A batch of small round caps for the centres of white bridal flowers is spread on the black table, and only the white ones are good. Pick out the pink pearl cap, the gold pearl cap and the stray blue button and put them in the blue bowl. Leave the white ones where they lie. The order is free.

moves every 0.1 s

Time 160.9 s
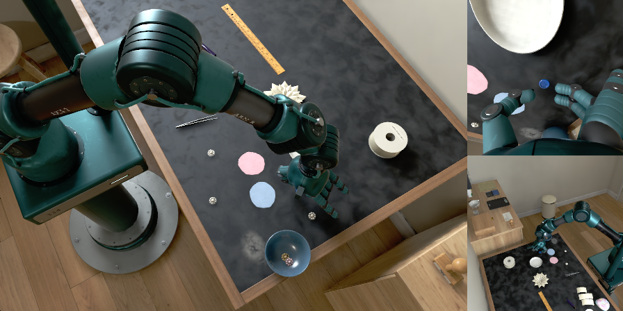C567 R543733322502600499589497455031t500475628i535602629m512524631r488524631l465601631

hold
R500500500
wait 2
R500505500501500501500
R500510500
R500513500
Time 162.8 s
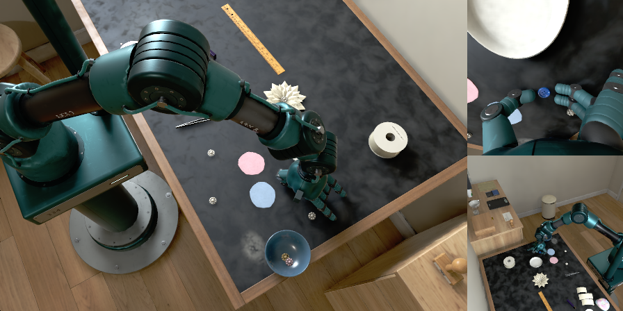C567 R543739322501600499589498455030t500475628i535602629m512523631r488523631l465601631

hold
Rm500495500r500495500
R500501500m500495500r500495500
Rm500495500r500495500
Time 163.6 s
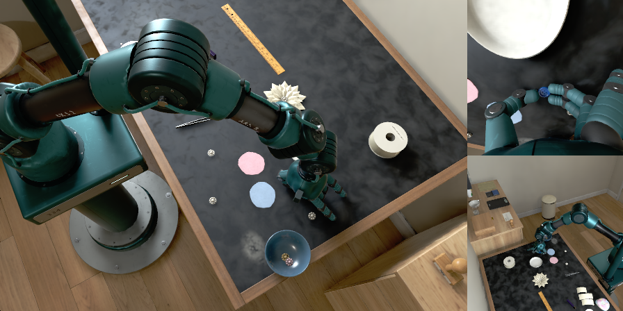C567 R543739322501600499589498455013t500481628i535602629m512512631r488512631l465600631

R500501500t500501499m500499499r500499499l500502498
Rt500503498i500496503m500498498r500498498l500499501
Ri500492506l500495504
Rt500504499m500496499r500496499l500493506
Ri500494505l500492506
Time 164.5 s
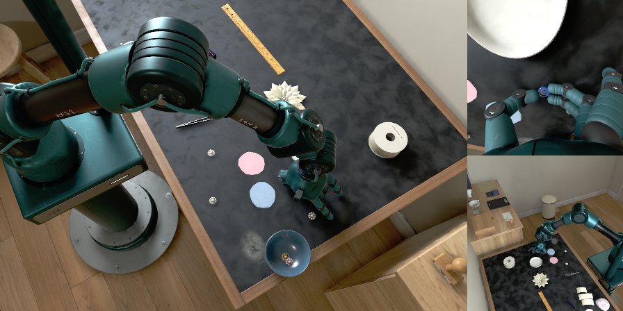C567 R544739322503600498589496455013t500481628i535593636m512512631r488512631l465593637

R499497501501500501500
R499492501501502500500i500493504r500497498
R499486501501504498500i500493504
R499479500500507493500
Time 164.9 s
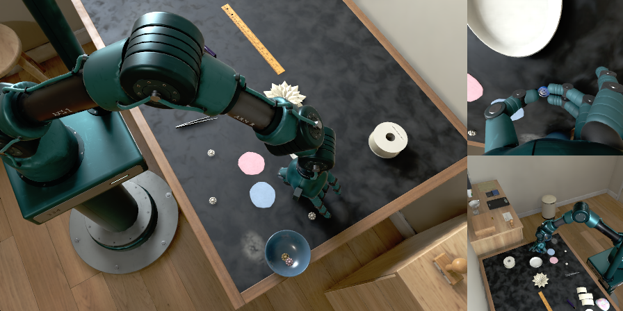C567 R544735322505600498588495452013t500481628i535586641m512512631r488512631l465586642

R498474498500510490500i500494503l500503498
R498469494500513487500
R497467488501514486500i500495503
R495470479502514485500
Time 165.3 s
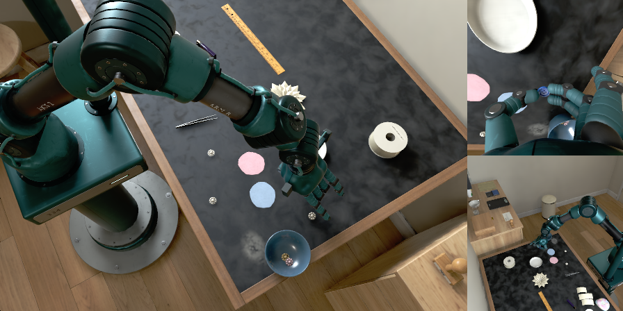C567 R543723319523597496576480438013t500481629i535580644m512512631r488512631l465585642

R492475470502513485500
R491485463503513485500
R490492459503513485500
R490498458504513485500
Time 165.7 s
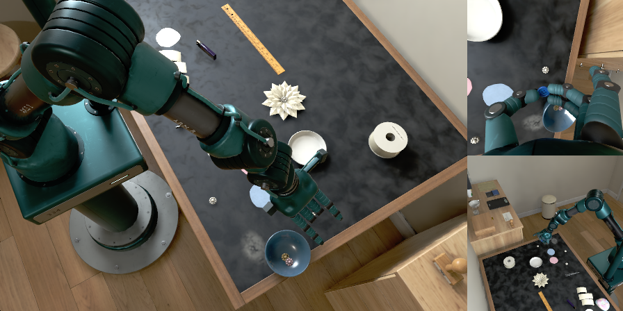C567 R540717306539592494560470426013t500481629i535579645m512512631r488512631l465586642

R490500458504513485500
R490501457505512485500
R491502459506512484500
R491503461507511484500
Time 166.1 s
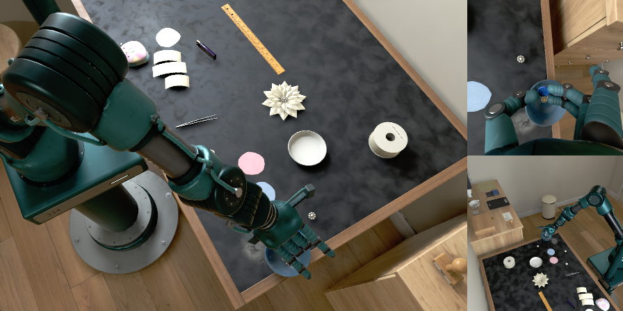C567 R536717288559581492536465414013t500481629i535579645m512512631r488511631l465586642

R492505467507511484500
R493507471507511484500
R494510478508510485500
R496511485508508486500
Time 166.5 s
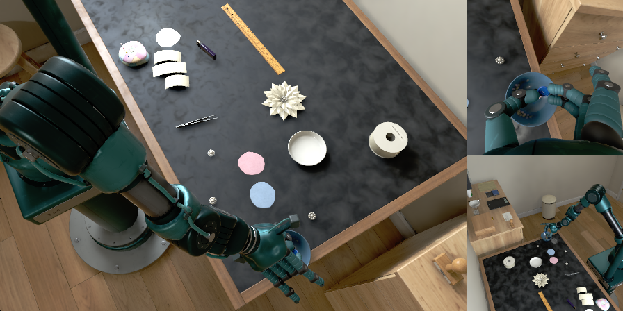C567 R533720277573568490516468407013t500481629i535579645m512512631r488511631l465586642

R498512491507507487500
R499509497505505490500
R500505500503503494500
hold
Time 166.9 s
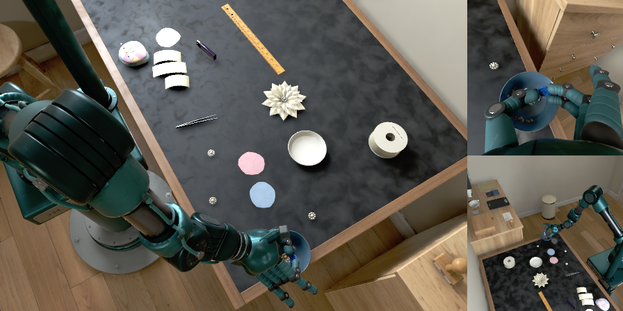C567 R533723276580559489507473404013t500481629i535579645m512512631r488511631l465586642

R500501500
hold
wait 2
R500502501500500499500
R500504501i500499500m500498499r500498499l500502499
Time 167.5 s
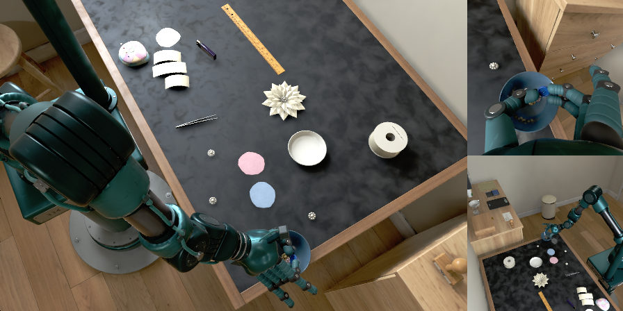C567 R533723276580559489507473404013t500481629i535579645m512512631r488511631l465586642

R500506501t500501500m500499500r500499500l500501499
R500505501t500499500i500501500m500501500r500501500l500501500
Ri500501500
R500501500t500498500m500502500r500502500l500499501
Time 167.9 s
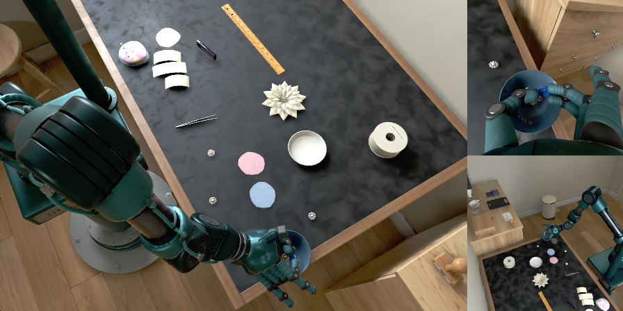C567 R533725276580559489507473404014t500480629i535579645m512512631r488512631l465587641

Rt500497500i500506497m500505500r500505500l500504498
Rt500496500i500514492m500506500r500507500l500510493
Rt500498500i500515491l500508494
R500499500t500500499i500513491l500511492
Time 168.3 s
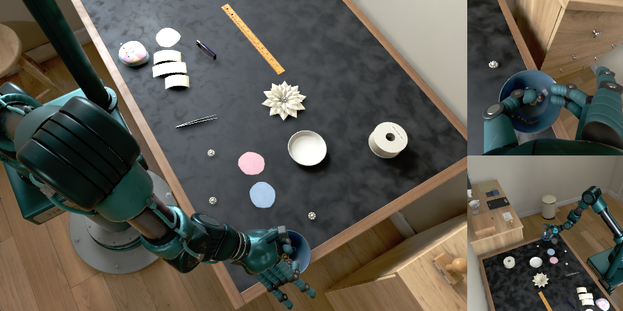C567 R533725276580559489507473404022t500478629i535590639m512517631r488518631l465592638

R500495500t500501500i500511491
R500490500i500509493
R499482501500500501500l500504497
R497474502t500499500m500502500r500501500l500504497
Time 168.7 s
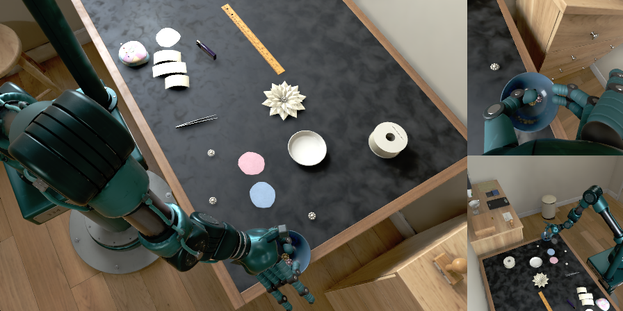C567 R533723276580559489507473404022t500478628i535601631m512519631r488519631l465597634

R491464504t500496500m500505500r500504500l500504496
R484459506t500492501m500508500r500508500l500504496
R476457510t500489501m500511500r500511500
R472461512t500487503m500512503r500512503l500502498
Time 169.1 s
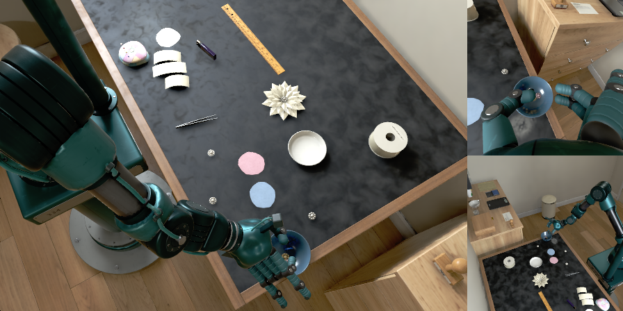C567 R527706279580559489507473404034t500474629i535602629m512526631r488526631l465598633

R473468512t500487507m500511506r500511506
R479476509t500486511m500508509r500512511
R486483506t500486514m500511513r500508512l500502498
R491489504t500487510m500510509r500507508
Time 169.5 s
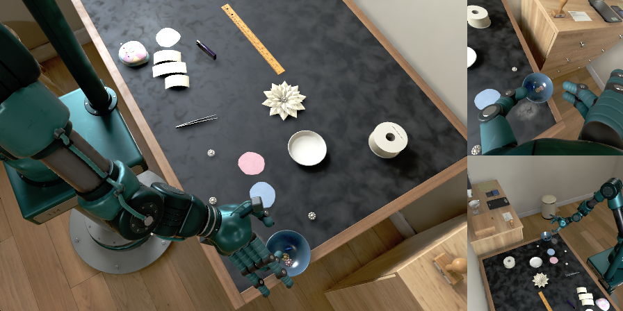C567 R518695283580559489507473404063t500459638i535602629m512539641r488541641l465597634

R496495502t500491506m500509506r500507505
R498498501
hold
hold
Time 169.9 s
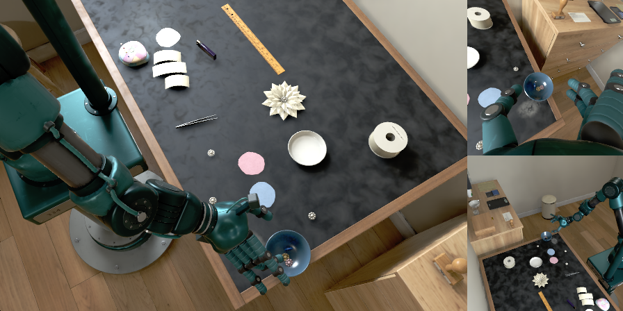C567 R517694283580559489507473404081t500449645i535602629m512548647r488548646l465595635

hold
Rl500505496
hold
Rl500504497
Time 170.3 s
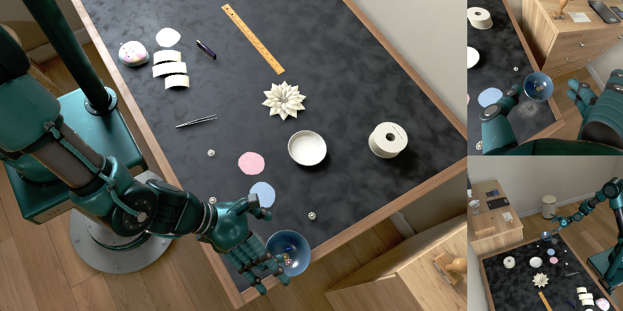C567 R517694283580559489507473404080t500450644i535602629m512548647r488548646l465598634

Rl500504496
Rl500504497
hold
hold
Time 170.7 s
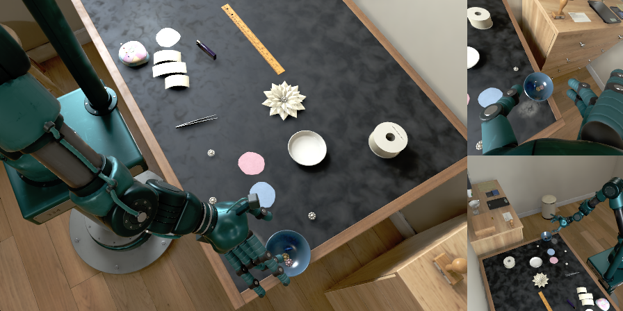C567 R517694283580559489507473404080t500450644i535602629m512548647r488548646l465602630

hold
hold
hold
hold
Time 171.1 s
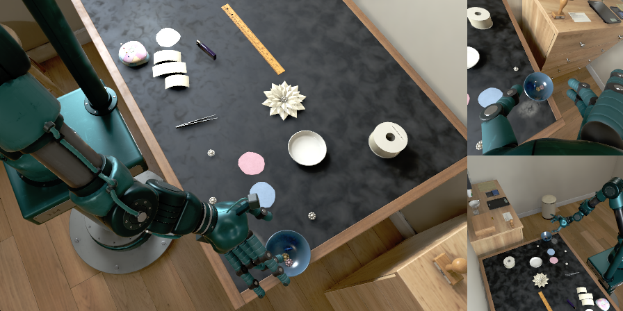C567 R517694283580559489507473404080t500450644i535602629m512548647r488548646l465602629

hold
hold
hold
hold
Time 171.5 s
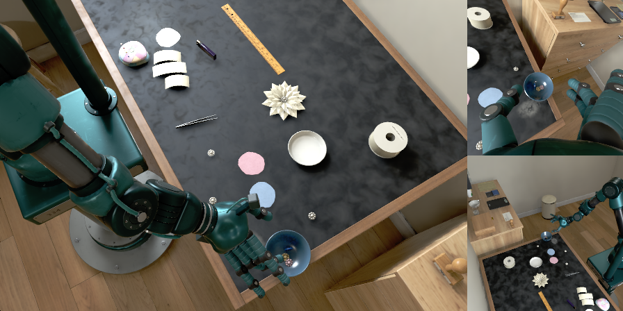C567 R517694283580559489507473404080t500450644i535602629m512548647r488548646l465602629

done
